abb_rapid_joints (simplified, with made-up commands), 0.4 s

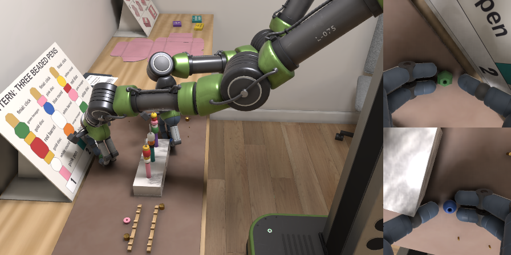R joints -18 20 73 41 -97 87, 538 3 13, -1 2 -100, 42 -91 -2, 19, tips 0 -18 129, 12 17 131, -12 18 130. L joints -8 39 42 30 -49 132, 732 87 13, 2 -1 -100, 73 -68 2, 24, tips 0 21 129, 12 -20 131, -12 -20 131. Torso joints 650. Base. Camera 423 858 666, 5 -82 -57, -100 -6 0
T_ROB_R: MoveAbsJ [-17.7,20.5,72.9,41.1,-97.0,86.9], v10, fine, tool0;
T_ROB_R: g_MoveTo 18.7;
T_ROB_R: Set_thumb [0.0,-18.3,129.0];
T_ROB_R: Set_index [11.5,17.3,130.5];
T_ROB_R: Set_middle [-11.5,17.7,130.4];
T_ROB_L: MoveAbsJ [-8.0,39.2,42.2,29.7,-49.3,132.0], v10, fine, tool0;
T_ROB_L: g_MoveTo 24.1;
T_ROB_L: Set_thumb [0.0,21.1,129.5];
T_ROB_L: Set_index [11.5,-20.2,130.6];
T_ROB_L: Set_middle [-11.5,-19.9,130.7];
Set_torso [650.0];
Set_base [0.0,0.0,0.0];

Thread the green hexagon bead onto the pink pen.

T_ROB_R: MoveAbsJ [-17.7,20.4,73.0,41.1,-97.0,86.9], v10, fine, tool0;
T_ROB_R: g_MoveTo 19.3;
T_ROB_R: Set_thumb [0.0,-18.8,129.2];
T_ROB_R: Set_index [11.5,17.8,130.8];
T_ROB_R: Set_middle [-11.5,17.6,130.6];
T_ROB_L: g_MoveTo 11.6;
T_ROB_L: Set_thumb [0.0,14.0,129.5];
T_ROB_L: Set_index [11.5,-13.3,130.6];
T_ROB_L: Set_middle [-11.5,-13.0,130.7];
Set_base [0.1,0.2,0.0];
